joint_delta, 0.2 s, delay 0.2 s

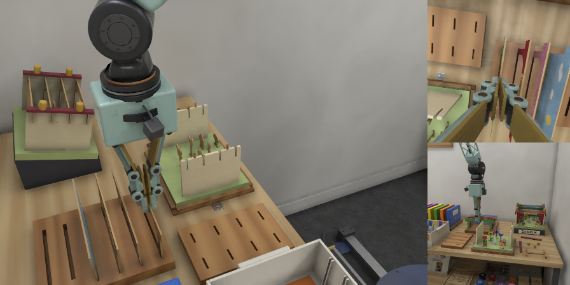R joints 19 54 95 0 31 71, 821 -269 113, 0 0 -100, 100 0 0, 1. Torso joints 237. Base. Camera 921 273 639, -32 -74 -59, -92 40 1

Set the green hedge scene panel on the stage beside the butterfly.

R502468505500525496499 B500500500
